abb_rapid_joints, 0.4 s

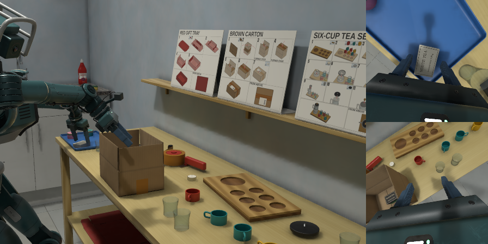R joints 129 61 -125 124 -114 60 70, 507 -257 251, 67 0 -74, -1 -100 -1, 70. L joints 121 120 -130 116 -124 77 59, 268 566 44, 16 25 -95, 81 -58 -2, 72. Torso joints 362. Base. Camera 498 -1659 616, 14 97 -21, 99 -14 1
T_ROB_R: MoveAbsJ [129.1,60.8,-125.4,123.6,-114.4,60.2,70.4], vmax, fine, tool0;
T_ROB_R: g_MoveTo 70.4;
T_ROB_L: MoveAbsJ [121.2,120.0,-130.4,115.9,-124.4,77.0,58.7], vmax, fine, tool0;
T_ROB_L: g_MoveTo 71.8;
Set_torso [361.8];
Set_base [0.0,0.0,0.0];

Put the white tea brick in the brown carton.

T_ROB_R: MoveAbsJ [129.1,60.8,-125.4,123.6,-114.5,60.2,70.4], vmax, fine, tool0;
T_ROB_L: MoveAbsJ [117.7,117.8,-133.3,114.1,-125.3,70.8,61.5], vmax, fine, tool0;
Set_base [-0.1,-0.1,0.0];
